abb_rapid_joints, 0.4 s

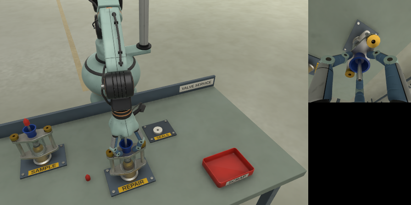R joints 11 45 73 1 56 -11, 600 -119 965, 0 0 -100, 100 -2 0, 39, tips 0 -28 147, 24 14 146, -24 14 147. Torso joints 315. Base. Camera 1126 -243 1566, -73 31 -61, 40 92 0
MoveAbsJ [11.2,45.4,73.3,1.2,56.4,-11.0], vmax, fine, tool0;
g_MoveTo 39.3;
Set_thumb [0.0,-27.7,146.9];
Set_index [24.3,14.1,146.4];
Set_middle [-23.7,13.6,146.6];
Set_torso [314.6];
Set_base [0.0,0.0,0.0];

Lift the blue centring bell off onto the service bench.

g_MoveTo 28.7;
Set_thumb [0.0,-25.5,146.3];
Set_index [19.7,12.1,146.0];
Set_middle [-19.8,11.4,146.1];
Set_base [0.1,0.0,0.0];
